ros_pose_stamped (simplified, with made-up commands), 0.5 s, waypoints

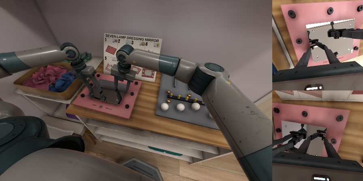R 507 291 61, -2 19 -98, 11 -98 -19, 61. L 441 448 60, 2 -20 -98, 11 -97 20, 61. Base. Head 22 49. Camera 127 34 569, 60 25 -76, 38 -93 0
right_pose: {position: {x: 0.5069, y: 0.2909, z: 0.0606}, orientation: {x: -0.994, y: -0.056, z: 0.004, w: 0.097}}
right_gripper: {position: 0.0609}
left_pose: {position: {x: 0.4410, y: 0.4479, z: 0.0596}, orientation: {x: 0.993, y: 0.057, z: 0.003, w: 0.099}}
left_gripper: {position: 0.0612}
base: {forward: 0.0000, left: 0.0000, turn_left: 0.000}
head: {pan: 0.389, tilt: 0.856}

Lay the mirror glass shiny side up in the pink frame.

right_pose: {position: {x: 0.5049, y: 0.2936, z: 0.0522}, orientation: {x: -0.993, y: -0.057, z: 0.005, w: 0.102}}
right_gripper: {position: 0.0596}
left_pose: {position: {x: 0.4421, y: 0.4445, z: 0.0511}, orientation: {x: 0.993, y: 0.056, z: 0.005, w: 0.104}}
left_gripper: {position: 0.0598}
